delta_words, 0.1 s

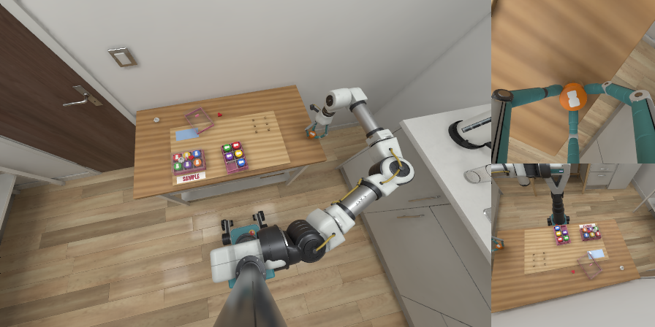R 395 855 515, 0 100 0, 97 0 23, 36, tips 0 -24 199, 22 12 199, -20 12 199. Base. Camera 896, -1 93 36, 100 1 0

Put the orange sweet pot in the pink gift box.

R left 2 up 21 near 1 tipaway 0 close 15t500510498i489493497m511493496 B500500500
